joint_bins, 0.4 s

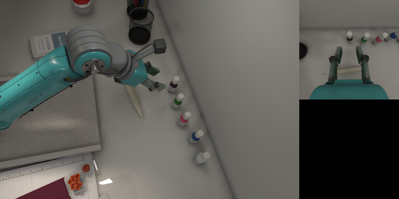R joints -6 13 108 -3 -76 4, 962 60 93, 70 2 -71, 4 -100 0, 41. Camera 806 -200 571, 22 38 -90, 96 -26 13

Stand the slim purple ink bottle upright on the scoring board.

128 129 124 128 131 128 109
